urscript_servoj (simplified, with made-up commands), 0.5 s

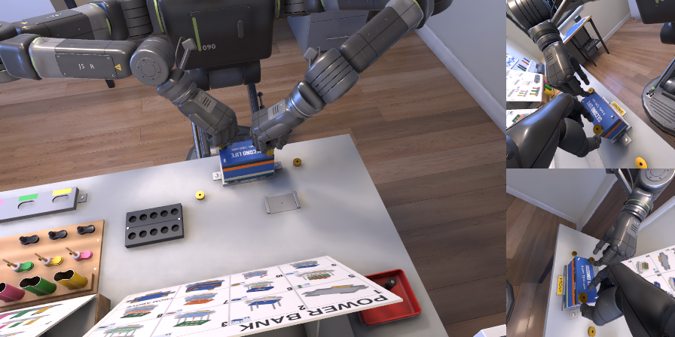R joints 121 45 -99 125 91 -52 23, 415 -53 119, 0 -1 -100, 50 86 -1, 15, tips 15 26 124, 15 68 125, 6 43 73, -10 41 65, -21 39 59. L joints 126 35 -112 99 138 -55 -53, 457 52 119, 0 1 -100, 17 99 1, 15, tips 15 -26 124, 16 -68 126, 6 -44 72, -10 -41 65, -22 -40 58. Torso joints 175. Base. Camera 899 -52 669, -57 8 -82, 19 98 -3
right: servoj([2.1067, 0.7862, -1.7253, 2.1761, 1.5899, -0.9139, 0.4070])
right: rq_move(215)
right: set_thumb([0.015, 0.026, 0.124])
right: set_index([0.015, 0.068, 0.125])
right: set_middle([0.006, 0.043, 0.073])
right: set_ring([-0.010, 0.041, 0.065])
right: set_little([-0.021, 0.039, 0.059])
left: servoj([2.1973, 0.6124, -1.9573, 1.7329, 2.4166, -0.9639, -0.9188])
left: rq_move(214)
left: set_thumb([0.015, -0.026, 0.124])
left: set_index([0.016, -0.068, 0.126])
left: set_middle([0.006, -0.044, 0.072])
left: set_ring([-0.010, -0.041, 0.065])
left: set_little([-0.022, -0.040, 0.058])
set_torso([0.175])
set_base([0.000, 0.000, 0.0000])

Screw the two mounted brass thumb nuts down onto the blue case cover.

right: servoj([1.8577, 0.6889, -1.4830, 1.8494, 2.1248, -1.2105, -0.7588])
right: set_thumb([0.015, 0.026, 0.125])
right: set_middle([0.006, 0.043, 0.074])
left: servoj([2.7031, 0.4164, -2.4993, 2.0689, 2.1221, -0.3018, 0.2126])
left: set_index([0.015, -0.068, 0.126])
left: set_middle([0.006, -0.044, 0.074])
left: set_ring([-0.010, -0.041, 0.066])
left: set_little([-0.021, -0.040, 0.059])
set_torso([0.174])
set_base([0.000, 0.000, 0.0003])
